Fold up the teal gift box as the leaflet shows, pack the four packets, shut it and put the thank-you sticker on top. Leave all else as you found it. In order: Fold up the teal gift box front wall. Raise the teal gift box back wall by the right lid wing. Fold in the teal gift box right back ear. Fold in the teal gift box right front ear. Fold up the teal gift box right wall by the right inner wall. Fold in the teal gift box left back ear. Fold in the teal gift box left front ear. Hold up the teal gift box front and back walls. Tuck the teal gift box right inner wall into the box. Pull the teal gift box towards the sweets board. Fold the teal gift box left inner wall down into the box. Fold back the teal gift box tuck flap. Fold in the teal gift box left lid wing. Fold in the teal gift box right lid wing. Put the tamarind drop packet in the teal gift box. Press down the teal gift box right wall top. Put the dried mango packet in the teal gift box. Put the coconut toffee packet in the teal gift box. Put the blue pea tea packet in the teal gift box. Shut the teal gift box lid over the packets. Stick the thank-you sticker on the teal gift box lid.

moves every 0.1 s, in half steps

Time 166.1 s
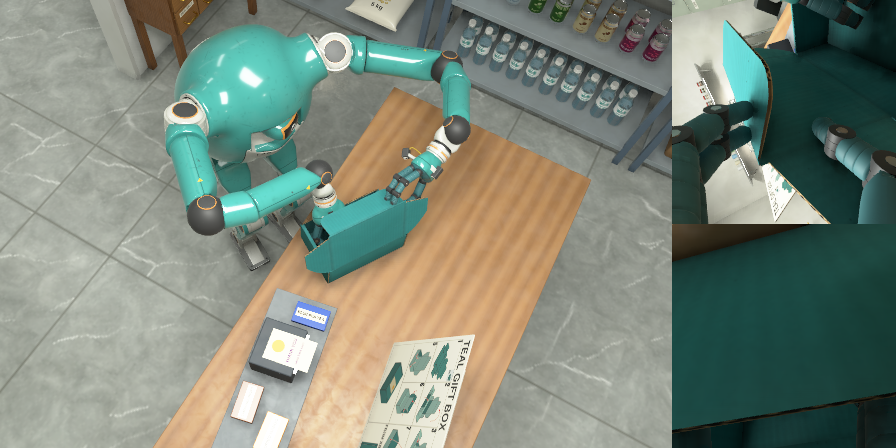C564 R514886427525588459593490534040t500471646i512528647m488528647e436822413 L549843436439535429548588502047t500532645i512469646m488468647e589847548

Rt500499500 L503458490486500484500m500513499
L510446485495500493500t500503500i500505499m500504499
L516444477513500509500i500502499m500493500
Rt500499501 L530460488519500516500i500498500m500490501
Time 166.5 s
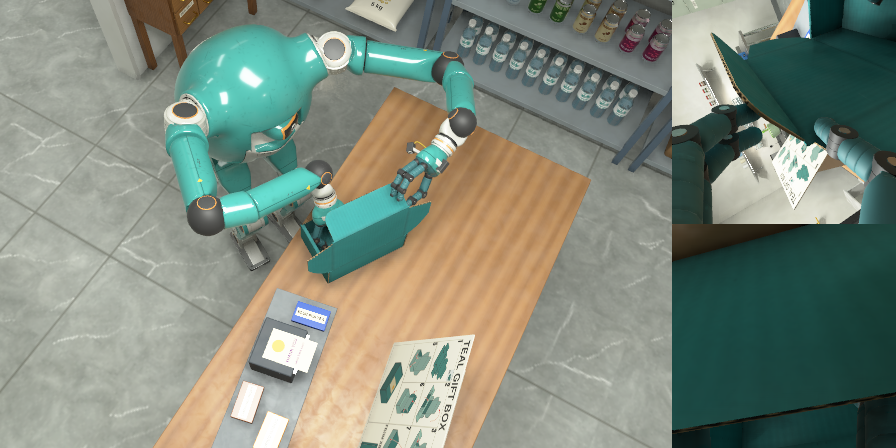C564 R514886427525588459593489534040t500471645i512528647m488528647e436822413 L550833433440536429550587502042t500534645i512475645m488475646e589843543

Ri500501501 L555488516i500494501e502486510
L574510539i500492501m500495500
L580518549
L562516538m500499500
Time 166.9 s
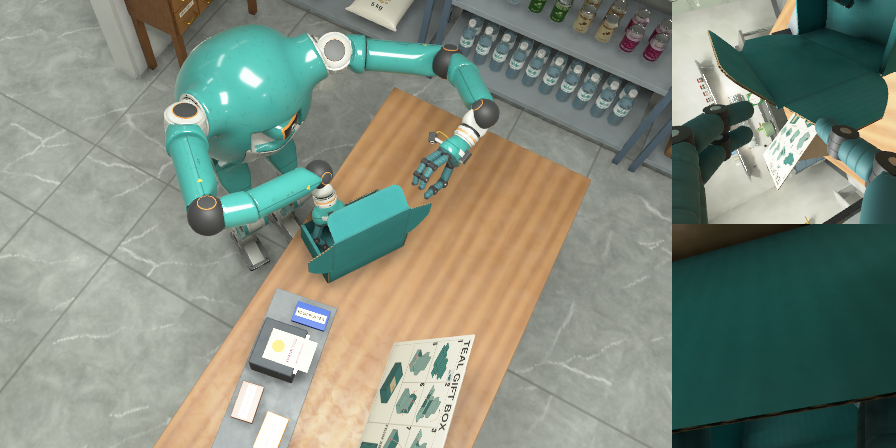C564 R514886427525588459593490534040t500471645i512528647m488528647e436822413 L566833442439536430546589505051t500535645i512467646m488466646e590842549

L529508514502500501500
hold
hold
Rt500498501
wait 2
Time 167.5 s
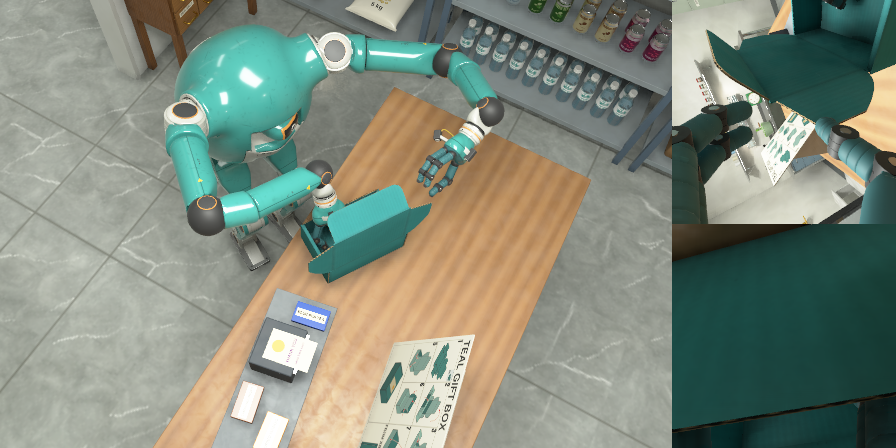C564 R514886427525588459593490534040t500471646i512528647m488528647e436822413 L568833443438536430546589506051t500535645i512467646m488466647e590842550

L502504496
hold
hold
hold
L522514491522488522500t500499500m500501500
